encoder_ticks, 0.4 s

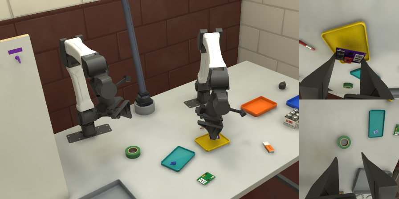R joints 7 -11 104 78 75 60, 281 -191 184, 13 27 -95, 77 58 27, 56. L joints 23 20 97 64 72 -91, 380 151 46, -13 -29 -95, 91 -41 0, 59. Camera 1344 -500 875, -81 32 -49, 40 91 -6
2130,1919,3229,2933,2904,2736,56,2309,2273,3154,2772,2862,1009,59

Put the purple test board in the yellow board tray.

2130,1918,3229,2933,2904,2736,56,2309,2274,3166,2761,2862,1006,56
